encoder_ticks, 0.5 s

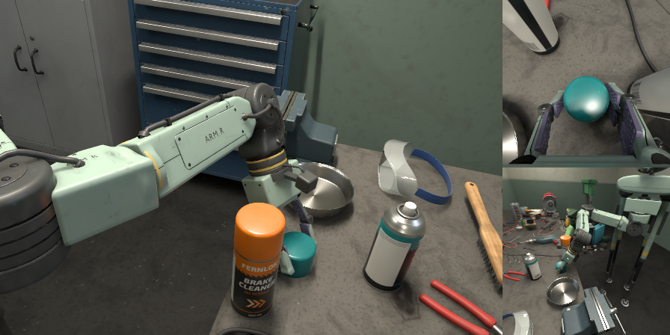R joints 86 100 -92 116 68 -92 -75, 651 -324 29, 14 -49 -86, -96 -27 0, 64. Torso joints 593. Camera 340 -662 522, 43 68 -59, 87 -49 7
3022,3184,1005,3368,2825,1000,1193,64,593

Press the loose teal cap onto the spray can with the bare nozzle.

3049,3219,1067,3364,2873,1015,1086,55,592
